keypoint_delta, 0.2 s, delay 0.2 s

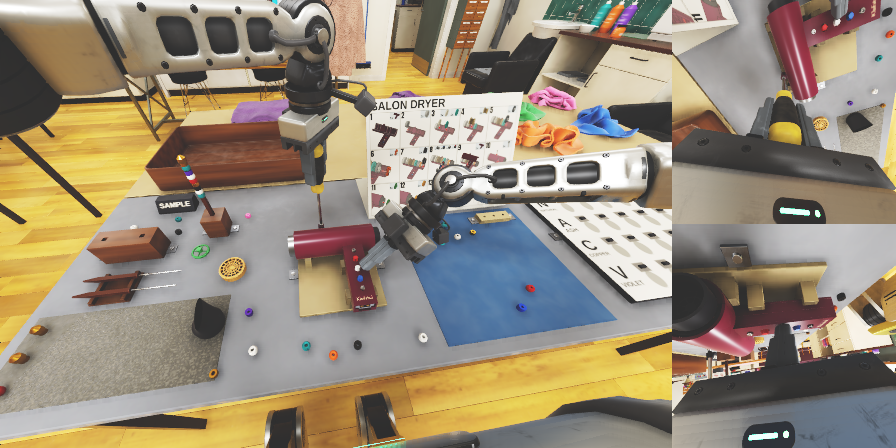R 63 381 248, -65 71 -27, 38 0 -92, 0. L -39 249 365, 0 100 0, -43 0 -90, 29. Base. Head -8 47. Camera 455, 0 73 68, 100 0 0

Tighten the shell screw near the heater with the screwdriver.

R499503500500500500500500500 L500505504484500533517500467 B500500500
